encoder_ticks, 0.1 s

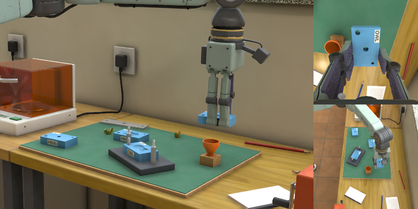R joints -28 101 94 73 79 89 23, 838 -93 96, 1 1 -100, 93 37 2, 41. Torso joints 515. Camera 52 -766 346, 65 72 -22, 75 -66 3
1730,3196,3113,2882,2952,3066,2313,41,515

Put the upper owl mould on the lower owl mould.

1642,3214,3082,3032,2935,3072,2359,34,515
